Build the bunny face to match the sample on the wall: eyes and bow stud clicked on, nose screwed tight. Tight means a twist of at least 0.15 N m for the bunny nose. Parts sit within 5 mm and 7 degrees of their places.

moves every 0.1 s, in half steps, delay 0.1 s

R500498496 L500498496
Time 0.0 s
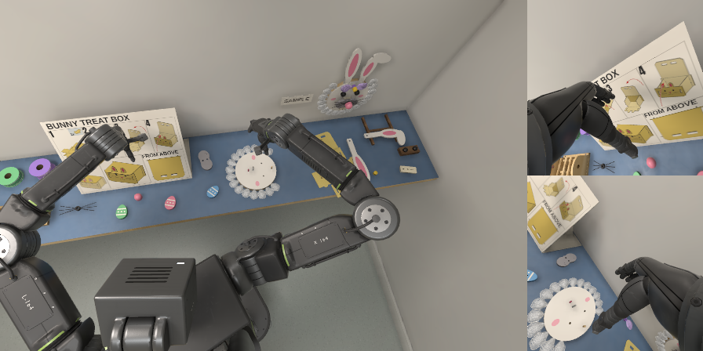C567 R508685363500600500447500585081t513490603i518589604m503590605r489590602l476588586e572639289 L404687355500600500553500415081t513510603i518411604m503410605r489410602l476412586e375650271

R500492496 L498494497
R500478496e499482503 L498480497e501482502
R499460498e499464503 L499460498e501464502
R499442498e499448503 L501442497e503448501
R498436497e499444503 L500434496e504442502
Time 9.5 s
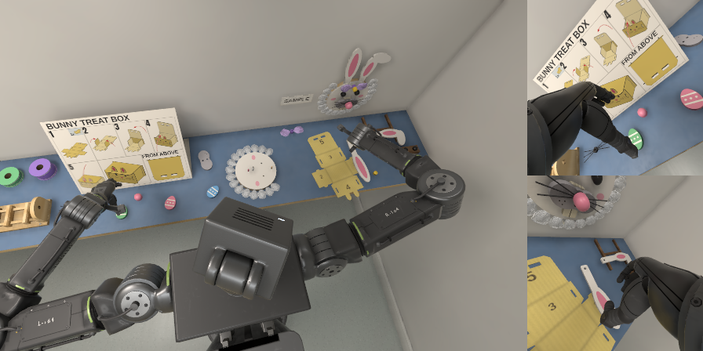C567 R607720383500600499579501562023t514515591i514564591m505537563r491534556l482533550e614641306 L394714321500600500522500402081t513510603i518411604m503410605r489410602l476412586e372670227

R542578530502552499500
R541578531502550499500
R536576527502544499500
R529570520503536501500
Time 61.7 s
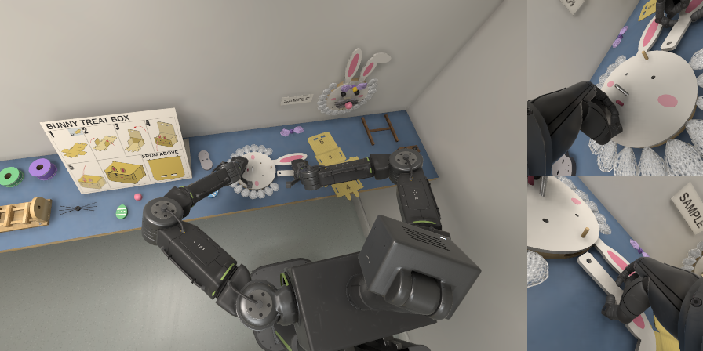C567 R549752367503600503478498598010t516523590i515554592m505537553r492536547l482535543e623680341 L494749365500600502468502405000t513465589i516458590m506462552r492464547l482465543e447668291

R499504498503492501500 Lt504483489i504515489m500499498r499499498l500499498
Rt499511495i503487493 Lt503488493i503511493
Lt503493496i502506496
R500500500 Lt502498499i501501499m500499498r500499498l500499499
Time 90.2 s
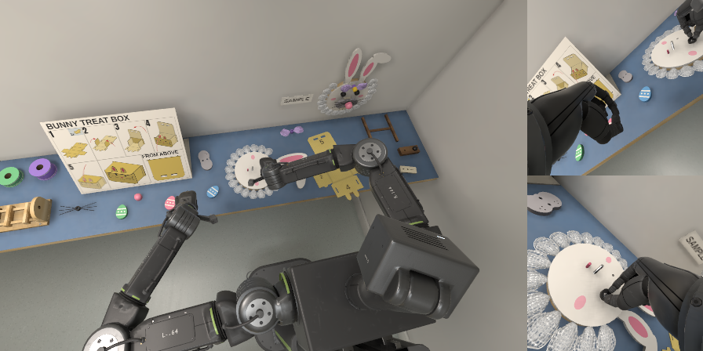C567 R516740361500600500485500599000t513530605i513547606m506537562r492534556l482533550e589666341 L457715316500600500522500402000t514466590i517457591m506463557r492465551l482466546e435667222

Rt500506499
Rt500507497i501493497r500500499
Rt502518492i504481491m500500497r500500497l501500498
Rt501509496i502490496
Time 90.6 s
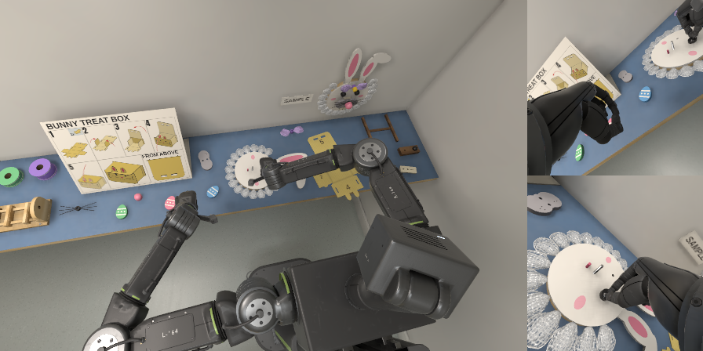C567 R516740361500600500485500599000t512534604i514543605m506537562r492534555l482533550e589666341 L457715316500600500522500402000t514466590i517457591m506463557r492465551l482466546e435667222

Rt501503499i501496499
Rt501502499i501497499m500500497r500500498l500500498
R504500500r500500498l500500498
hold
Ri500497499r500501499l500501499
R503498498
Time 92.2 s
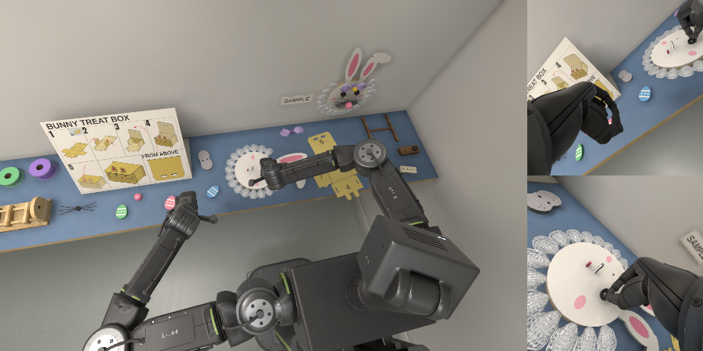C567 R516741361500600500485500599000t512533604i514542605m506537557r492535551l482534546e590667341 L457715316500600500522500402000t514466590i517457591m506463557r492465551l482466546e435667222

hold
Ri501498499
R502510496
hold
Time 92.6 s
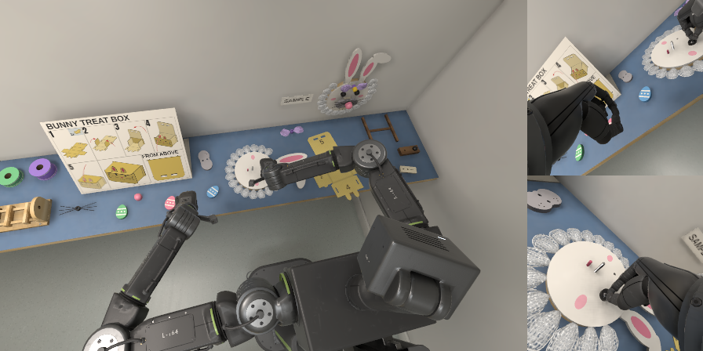C567 R516742361500600500485500599000t512533604i515542605m506537557r492535551l482534546e590668341 L457715316500600500522500402000t514466590i517457591m506463557r492465551l482466546e435667222

Rt500503499
hold
R502506496
R502498496
R502488496t501500499i500501500m500500501
R501478497500500500500t500494500i499509501m500499503r500500502l500500501
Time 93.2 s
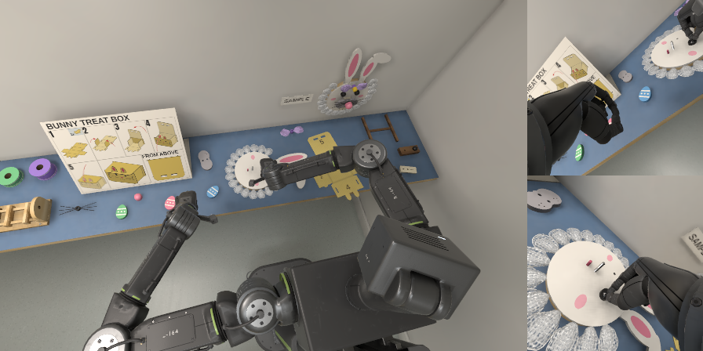C567 R516742361500600500485500599000t512533604i515542605m506537557r492535551l482534546e590668341 L457715316500600500522500402000t514466590i517457591m506463557r492465551l482466546e435667222

R501462497t500487501i498515501m499500504l500499502e501474502
R502452496t500487501i498515501m499500504l500498503e504466502
R503456498r500500502l500499502
Rt500496500 Lt500499499
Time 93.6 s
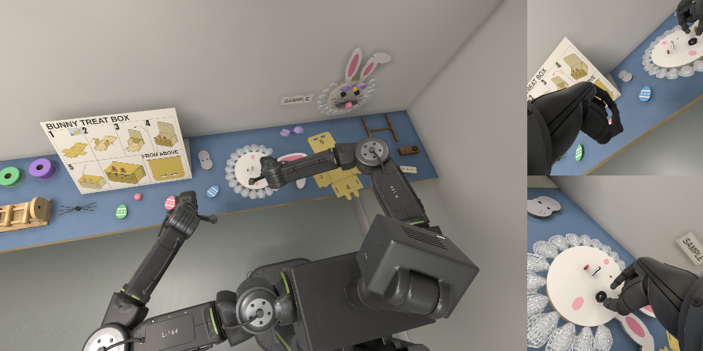C567 R516737361500600500485500599013t512522604i513557606m505537561r492535553l482532548e590664342 L457715316500600500522500402000t514466590i517457591m506463557r492465551l482466546e435667222

Rt500499500l500501501
Rr500500501
Li500501499
Rt500501500r500499501
Rt501500500i499501499
R512480500500502500500t500497500i499504499
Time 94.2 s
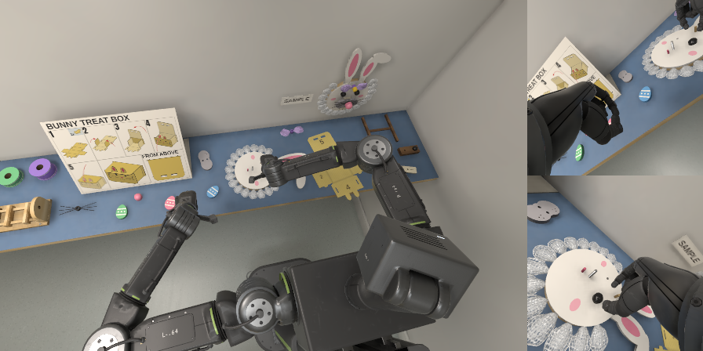C567 R516734361500600500485500599016t512520604i513559606m505537562r492534555l482533550e591662342 L457715316500600500522500402000t514466589i517457591m506463557r492465551l482466546e435667222

R523454502500504500500e513452502
R557448509500512500500t500497500e541438505
R595460516500520500500e566444508
R627480522500526500500e585456508
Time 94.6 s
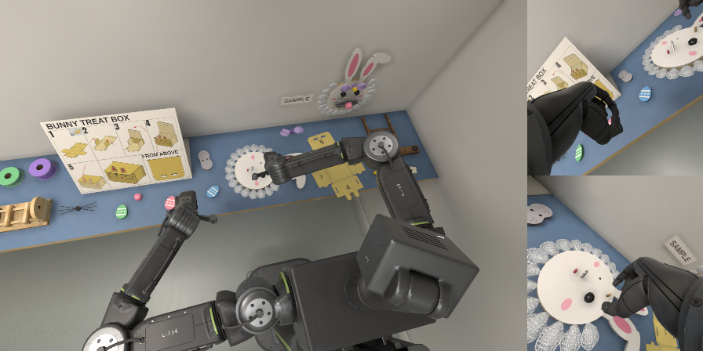C567 R520729362499600500488500599020t512517604i512563605m505537562r492534555l482533550e593657342 L457715316500600500522500402000t514466589i517457591m506463557r492465551l482466546e435667222

R645494525500530500500e591448502 Li500502499
R652500528500532500500e587438496
R654504529499532498500e589450492
R654504529499532498500e597466489
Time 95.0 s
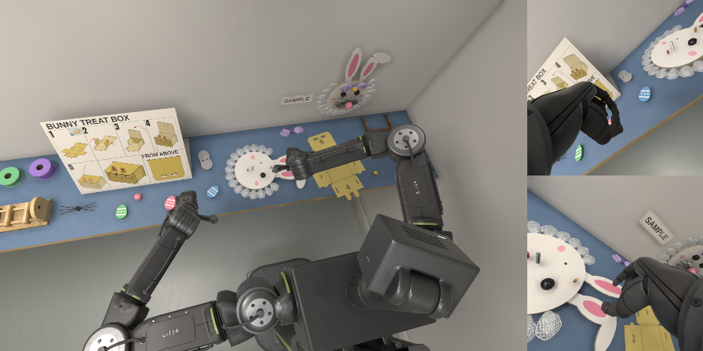C567 R541728366499600501503499600021t513517604i512563605m505537562r492534555l482533550e607649343 L457715316500600500522500402000t514466589i517457591m506463557r492465551l482466546e435667222

R656504528499534498500e602482486
R655504526499534498500e606490481
R655506526499532498500e606496477 Lt501498499
R655504526499532498500e611508471
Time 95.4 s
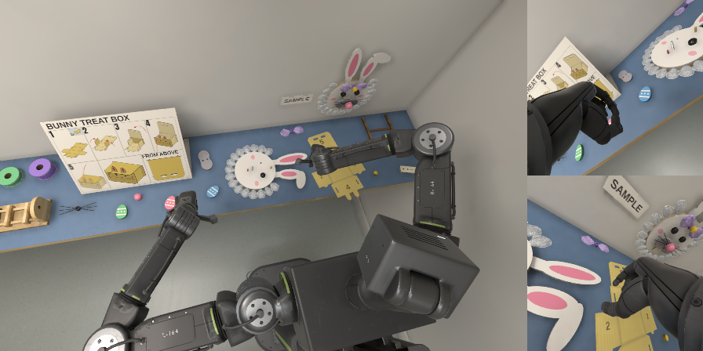C567 R565728372499600500521500598021t513517604i512563605m505537562r492534555l482533550e622644342 L457715316500600500522500402000t514466589i517457591m506463557r492465551l482466546e435667222

R653506527499532498500
R653504527500532500500
R653504527500532500500e599512455
R653504527500532500500e594512451
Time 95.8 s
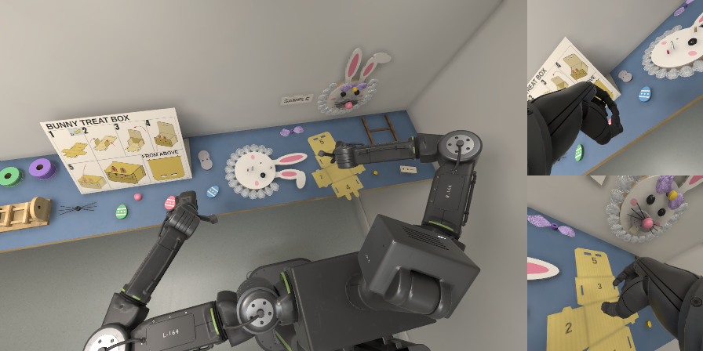C567 R591729377499600500539500592021t513517604i512563605m505537562r492534555l482533550e645646335 L457715316500600500522500402000t514466589i517457591m506463557r492465551l482466546e435667222

R652506525500532500500
R652506528501532497500e586528444
R652504528501532497500
R651504526501532497500e576540441
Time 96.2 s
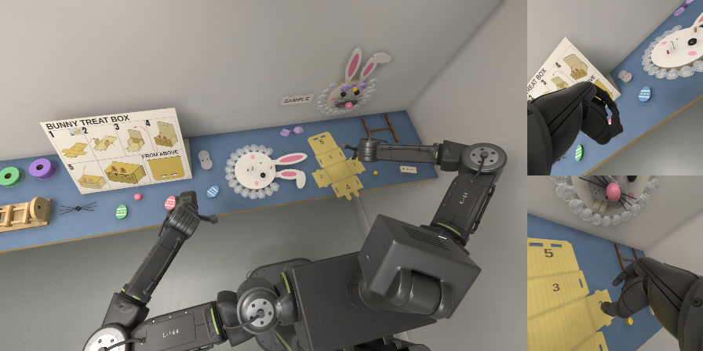C567 R611730382499600500552500585021t513517604i512563605m505537562r492534555l482533550e655648329 L457715316500600500522500402000t514466589i517457591m506463557r492465551l482466546e435667222

R652504525500532500500
R652504525500532500500
R653506527500532500500
R652504528502532499500e537532461
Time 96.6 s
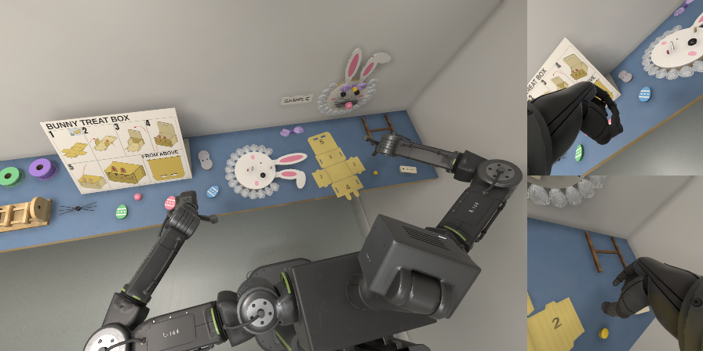C567 R638731388499600500567501574021t513517604i512563605m505537562r492534555l482533550e669655318 L457715316500600500522500402000t514466589i517457591m506463557r492465551l482466546e435667222

R651504526501534497500e528530469
R652504525501534497500
R652504525501532497500
R651502526502532499500
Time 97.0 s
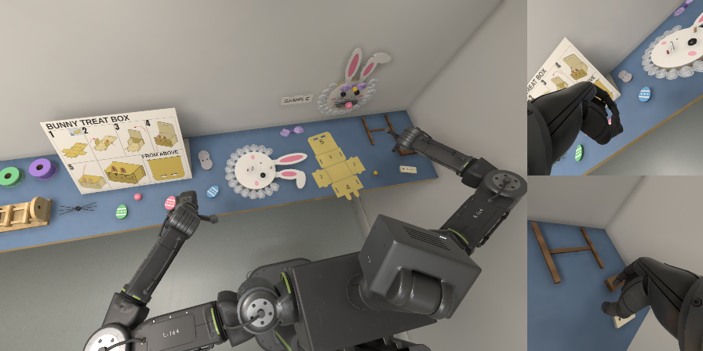C567 R658732392499600500578501562021t513517604i512563605m505537562r492534555l482533550e672658315 L457715316500600500522500402000t514466589i517457591m506463557r492465551l482466546e435667222

R649502527502532499500
R631508525502528499500
R607518521502522499500
R572518514502516499500
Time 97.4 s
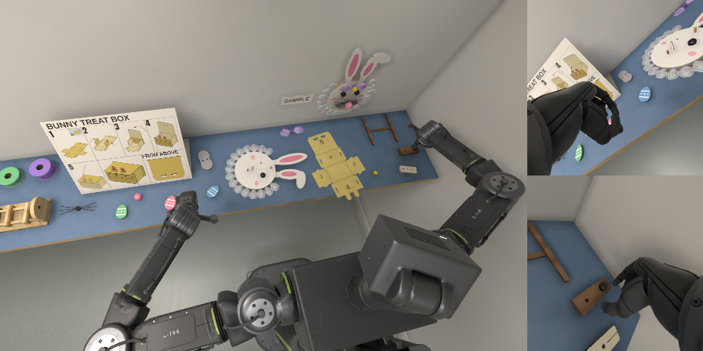C567 R682733397499600499588501548021t513517604i512563605m505537562r492534555l482533550e672661315 L457715316500600500522500402000t514466589i517457591m506463557r492465551l482466546e435667222

hold
hold
hold
R499498498501500497500
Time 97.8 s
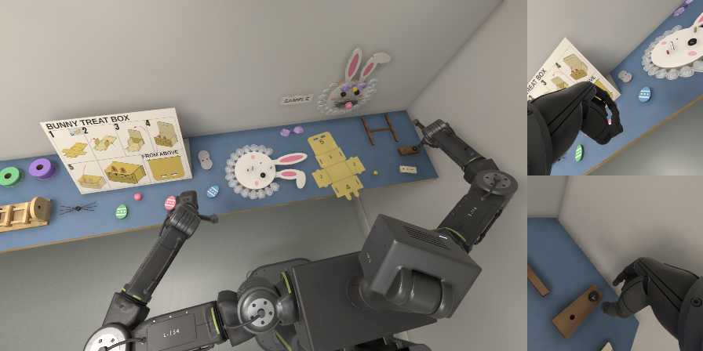C567 R687735398499600500590501544021t513517604i512563605m505537562r492534555l482533550e671662317 L457715316500600500522500402000t514466589i517457591m506463557r492465551l482466546e435667222

hold
hold
R498512504
R494524509
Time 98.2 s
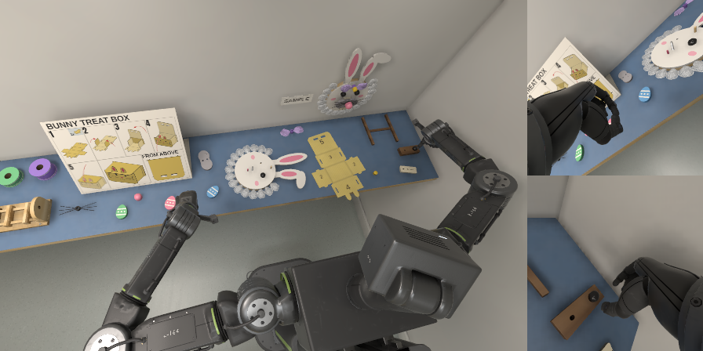C567 R687735398500600500590500544021t513517604i512563605m505537562r492534555l482533550e670663317 L457715316500600500522500402000t514466589i517457591m506463557r492465551l482466546e435667222

R491534512
R491536512
R494536509
R495534503
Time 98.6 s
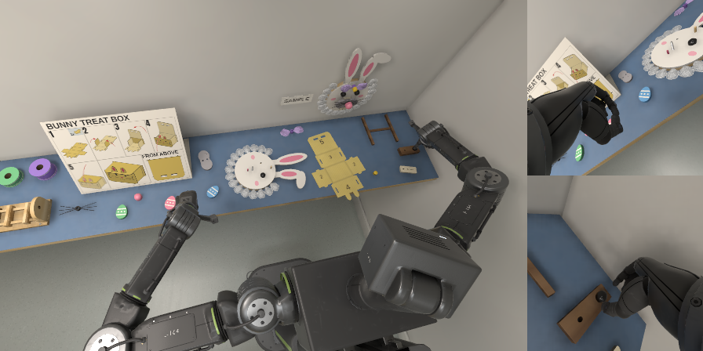C567 R686741400500600500590500544021t513517604i512563605m505537562r492534555l482533550e667665320 L457715316500600500522500402000t514466589i517457591m506463557r492465551l482466546e435667222

R498530501
R499524498
R499516498
hold
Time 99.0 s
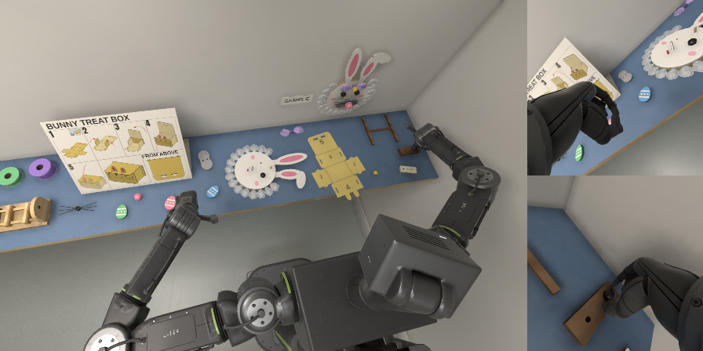C567 R686745401500600500590500544021t513517604i512563605m505537562r492534555l482533550e666667322 L457715316500600500522500402000t514466589i517457591m506463557r492465551l482466546e435667222

hold
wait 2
Rt500505500i500497500
hold
Ri500497500
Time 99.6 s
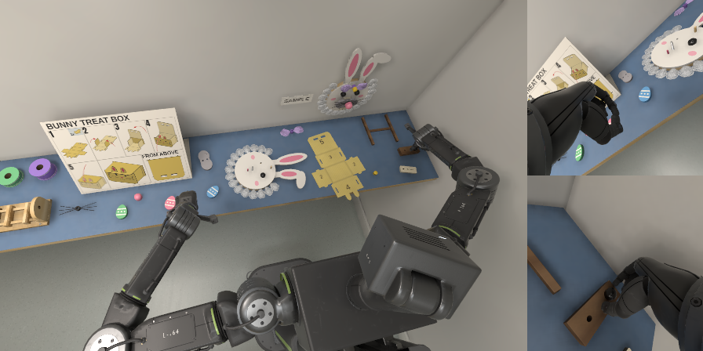C567 R686745401500600500590500544019t513517604i512562605m505537562r492534555l482533550e665668322 L457715316500600500522500402000t514466589i517457591m506463557r492465551l482466546e435667222

Rt500505500i500501500
hold
Rt500505500
Rt500505500
Rt500506500 Lt501499500
hold
Rt500506499
Rt500507499
Rt500507499
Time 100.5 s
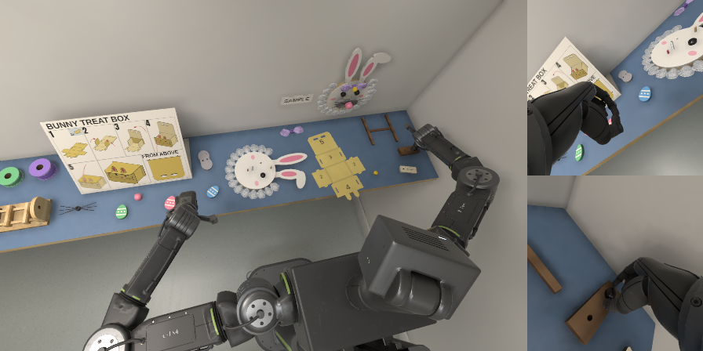C567 R685745401500600500590500544014t512523605i512563605m505537562r492534555l482533550e665667322 L457715316500600500522500402000t514466590i517457591m506463557r492465551l482466546e435667222

hold
Rt500505500
Rt500505500
Rt500505500
Rt501504499i501497500
Rt501509497i501492499m500500499r500500499l501500499
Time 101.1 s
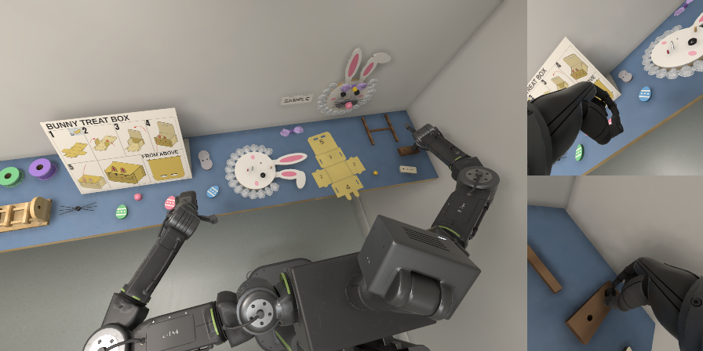C567 R685745401500600500590500544011t512527605i512563605m505537562r492534555l482533550e665667322 L457715316500600500522500402000t514466590i517457591m506463557r492465551l482466546e435667222

Rt502515494i502486497m501500497r500500497l501500498
Rt502516494i501487497
Rt502516494i501489497m500500497l500500498
Rm500500497r500500498l500500498
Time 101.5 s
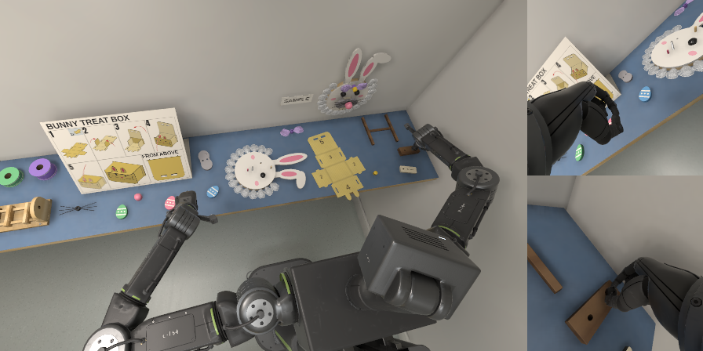C567 R685745401500600500590500544005t512529604i514557604m506537559r492534553l483533548e665668322 L457715316500600500522500402000t514466590i517457591m506463557r492465551l482466546e435667222

Rr500500498
Rm500500497r500500498l500500498
Rr500500498
hold
Rm500500498r500500498l500501498 Lt501498499
hold
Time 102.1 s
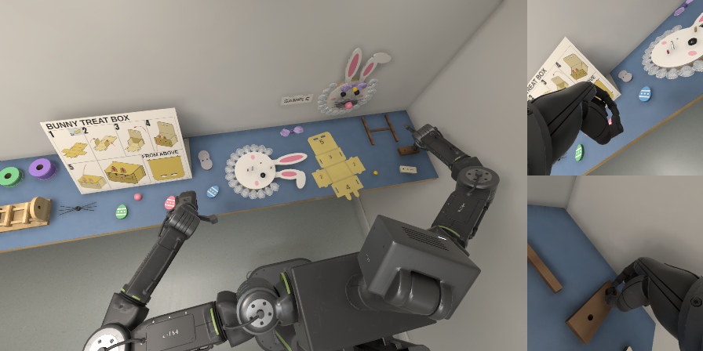C567 R685745401500600500590500544005t512529604i513557604m505537554r492533549l482534544e665668322 L457715316500600500522500402000t514466590i517457591m506463557r492465551l482466546e435667222

hold
R504494500m500501499r499501499l500501499
R504486500
R504474500
R503464498
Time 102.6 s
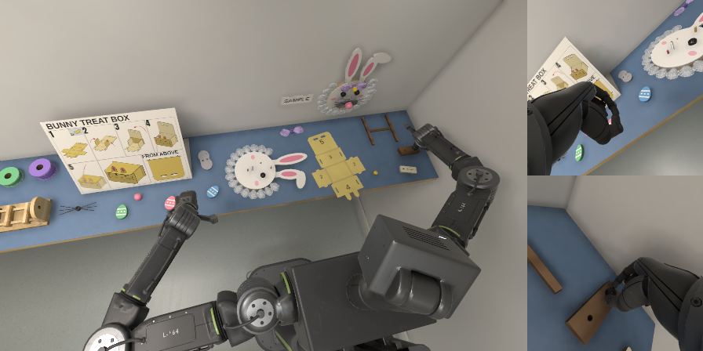C567 R685744401500600500590500544006t513529604i513557604m505538553r491534548l482535543e666667321 L457715316500600500522500402000t514466589i517457591m506463557r492465551l482466546e435667222

R503456498t501515495r500501499
R502456496
R501466497
hold
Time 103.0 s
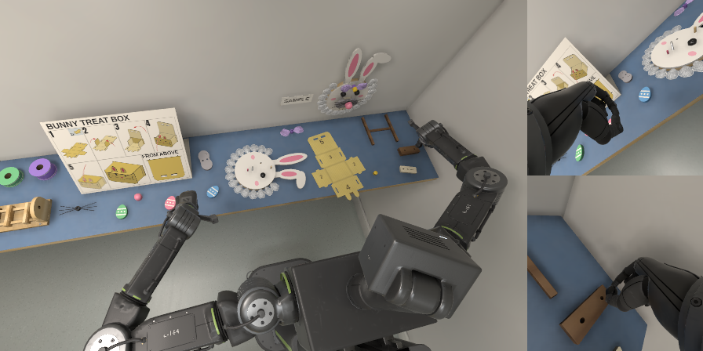C567 R686738401500600500590500544005t512531604i513558605m505538553r491535547l482535543e668665320 L457715316500600500522500402000t514466589i517457591m506463557r492465551l482466546e435667222

Rt502513496i502487497r500501500
hold
hold
hold
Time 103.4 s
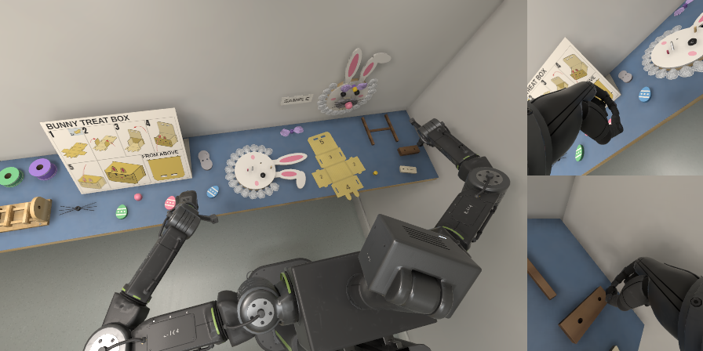C567 R686737401500600500590500544005t512531604i514558605m505538553r492536547l482535543e668664319 L457715316500600500522500402000t514466589i517457591m506463557r492465551l482466546e435667222

hold
hold
hold
R498498497
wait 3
R468498494500492500500
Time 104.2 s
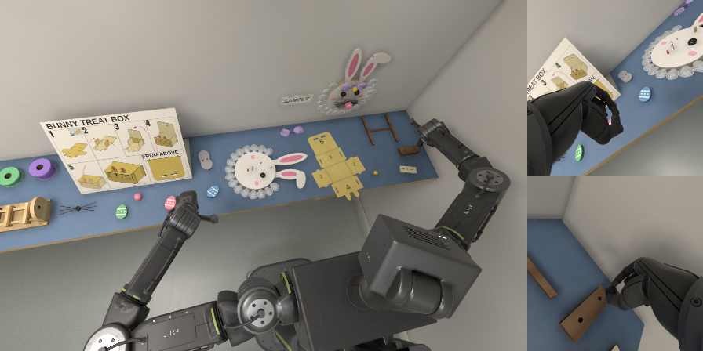C567 R686737401500600500590500544005t512531604i514558605m505538553r492536547l482535543e668664319 L457715316500600500522500402000t514466589i517457591m506463557r492465551l482466546e435667222

R433498490500486500500
R396498484500478500500e509486492
R372498480500474500500e504486495
R360498479500470500500e498488501
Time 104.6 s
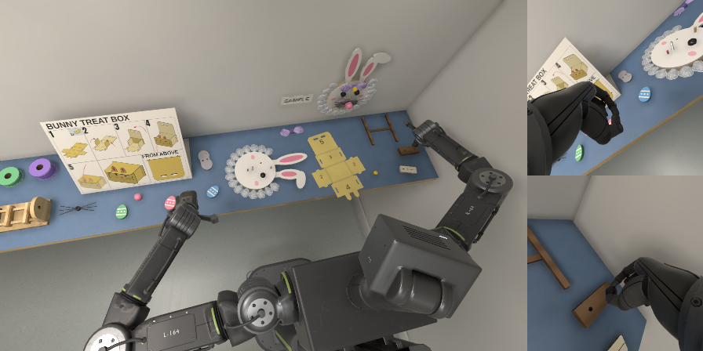C567 R676737399500600500586499551005t512531604i514558605m505538553r492536547l482535543e669663318 L457715316500600500522500402000t514466589i517457591m506463557r492465551l482466546e435667222

R354498478500470500500e493490507
R352498479499468503500e486492516
R351498477499468503500e480492522
R351498477499468503500e475492528
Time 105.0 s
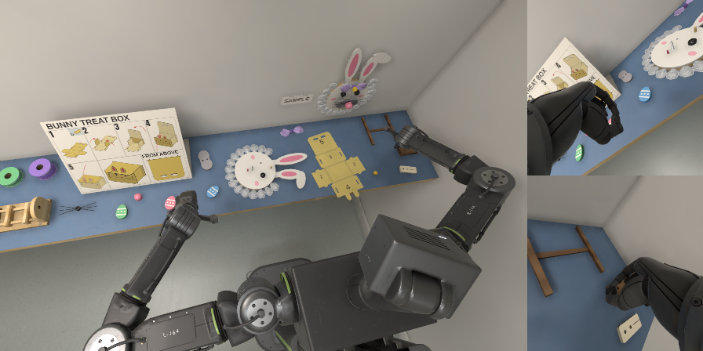C567 R656737396501600501578499562005t512531604i514558605m505538553r492536547l482535543e669662319 L457715316500600500522500402000t514466589i517457591m506463557r492465551l482466546e435667222

R351500477498468501500
R351500477498468501500t503512495
R351500477498468501500
R352498479501470502500e445500548
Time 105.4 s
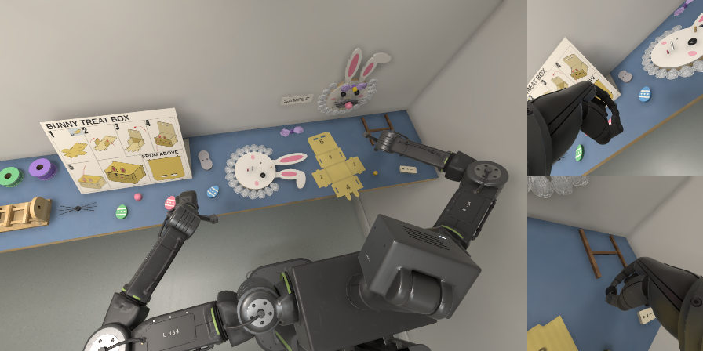C567 R633737393501600500566499575005t512531604i514558605m505538553r492536547l482535543e664661323 L457715316500600500522500402000t514466589i517457591m506463557r492465551l482466546e435667222

R354500478501470502500e441498549
R354500478499470503500e436498549
R354500478498468501500e429500549
R354498478498468501500e424502548
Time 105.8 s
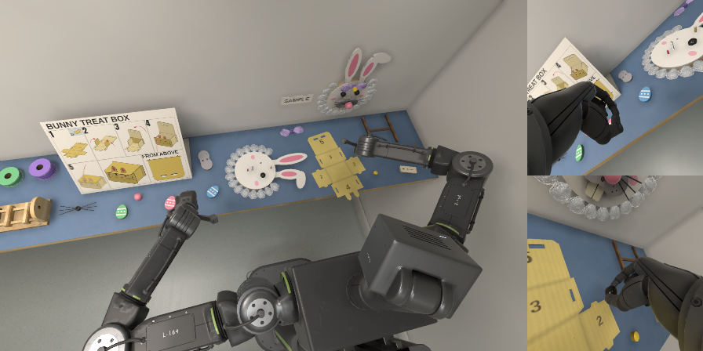C567 R611737389500600500553499585005t513531604i514558605m505538553r492536547l482535543e655661331 L457715316500600500522500402000t514466589i517457591m506463557r492465551l482466546e435666222

R354498478500468500500e418500546
R354498478501468502500e410500544
R354498478501468502500
R354500478499468503500e397496538
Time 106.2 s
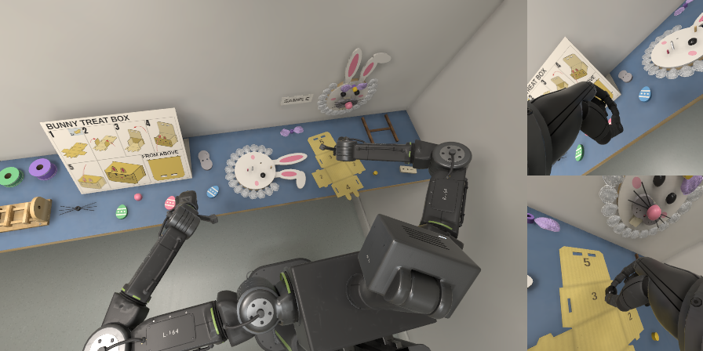C567 R585737385500600500536500593005t513531604i514558605m505538553r492536547l482535543e639661339 L457715316500600500522500402000t514466589i517457591m506463557r492465551l482466546e435667222

R354498478498470501500e389486534
R354498478500470500500e386490529
R355498479501470502500e391498521
R354498478501468502500e394508514
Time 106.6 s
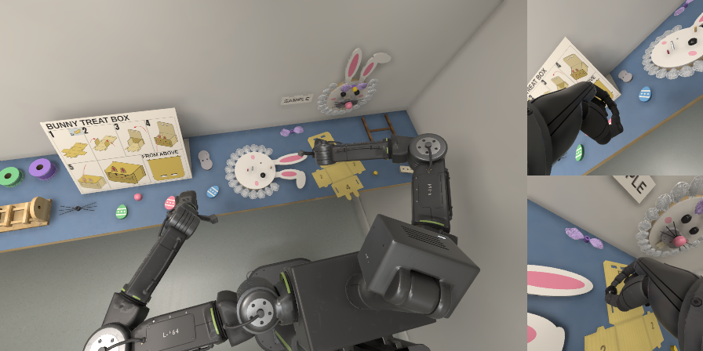C567 R562737382501600500521500598005t513531604i514558605m505538553r492536547l482535543e622659344 L457715316500600500522500402000t514466589i517457591m506463557r492465551l482466546e435667222

R356500477501468502500e392512508 Lt500499499
R356498477501468502500e389516503
R356500477501468502500e394524496
R357500478499470503500 Li500501500
